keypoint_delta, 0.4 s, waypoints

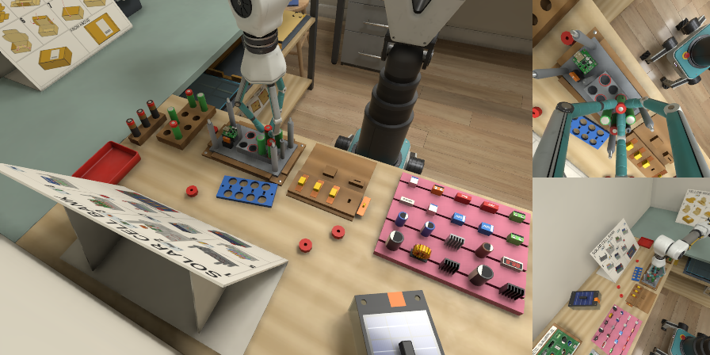R -29 513 531, 0 100 0, 99 0 -12, 14, tips 0 -14 198, 11 6 199, -11 6 199. Base. Camera 1409, -5 79 61, 100 7 0

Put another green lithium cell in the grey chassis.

R494482501492499500506499499t500496500i504502500m496502500 B500500500
